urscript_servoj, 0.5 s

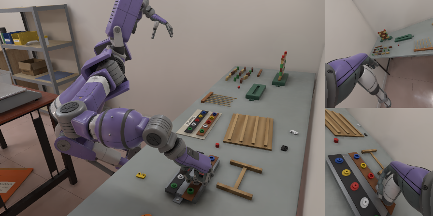R joints 148 116 -107 89 89 -55 -13, 350 -644 20, 1 0 -100, 97 -25 1, 0, tips 15 41 103, 21 50 104, 7 44 65, -10 43 58. L joints 53 101 31 118 103 -94 33, 390 352 308, 0 0 -100, -100 0 0, 96, tips 15 12 123, 21 -106 124, 4 -106 125, -13 -107 122. Torso joints 265. Camera 202 -1178 541, 9 90 -43, 99 -13 -6
servoj([2.5756, 2.0186, -1.8643, 1.5591, 1.5571, -0.9682, -0.2316]) # right
rq_move(255) # right
set_thumb([0.015, 0.041, 0.103]) # right
set_index([0.021, 0.050, 0.104]) # right
set_middle([0.007, 0.044, 0.065]) # right
set_ring([-0.010, 0.043, 0.058]) # right
servoj([0.9163, 1.7557, 0.5392, 2.0576, 1.8044, -1.6393, 0.5762]) # left
rq_move(0) # left
set_thumb([0.015, 0.012, 0.123]) # left
set_index([0.021, -0.106, 0.124]) # left
set_middle([0.004, -0.106, 0.125]) # left
set_ring([-0.013, -0.107, 0.122]) # left
set_torso([0.265])

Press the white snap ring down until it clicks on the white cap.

servoj([2.5235, 2.0149, -1.7872, 1.5661, 1.5692, -1.0121, -0.2217]) # right
set_thumb([0.019, 0.050, 0.101]) # right
set_index([0.021, 0.042, 0.102]) # right
set_middle([0.007, 0.045, 0.063]) # right
set_ring([-0.010, 0.043, 0.056]) # right
servoj([0.9161, 1.7608, 0.5410, 2.0551, 1.8080, -1.6379, 0.5757]) # left
